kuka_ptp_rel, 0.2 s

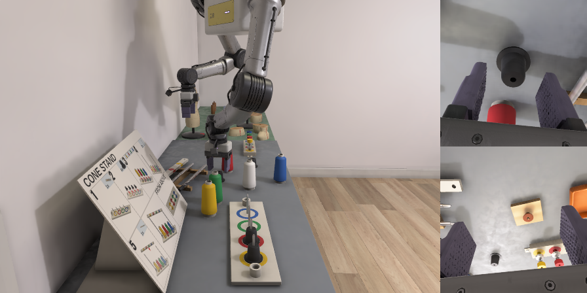R joints -48 24 -1 132 15 -82 51, 110 -300 211, 0 0 -100, -57 -82 0, 94. L joints 23 23 -106 95 17 -68 -37, 133 62 58, 0 0 -100, 70 -71 0, 56. Torso joints 675. Base. Camera 659 1133 497, -43 -86 -29, -89 45 -1

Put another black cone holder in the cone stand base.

R: PTP_REL {A1 0.08, A2 -0.02, A3 -0.04, A4 -0.02, A5 -0.02, A6 -0.03, A7 0.00}
L: PTP_REL {A1 -1.07, A2 -1.47, A3 -0.01, A4 -4.24, A5 -0.58, A6 2.51, A7 -0.15}
